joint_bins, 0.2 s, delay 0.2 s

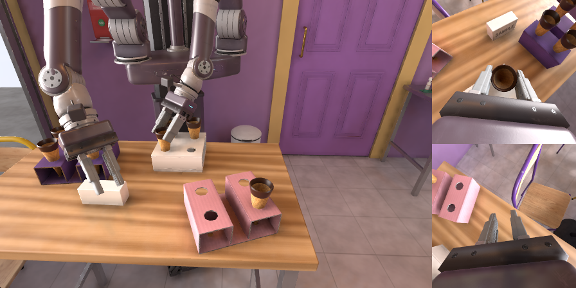R joints 21 46 16 88 88 24 55, 594 -294 985, 56 23 -80, 38 -92 1, 30. L joints -39 14 66 81 133 26 22, 373 -152 964, 26 -62 -74, -92 -39 0, 50. Torso joints 803. Base. Camera 1040 -222 1307, -82 29 -50, 34 94 0

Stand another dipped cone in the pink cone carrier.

128 128 128 128 127 128 129 81 131 123 100 147 102 119 158 127 128 128 128 128
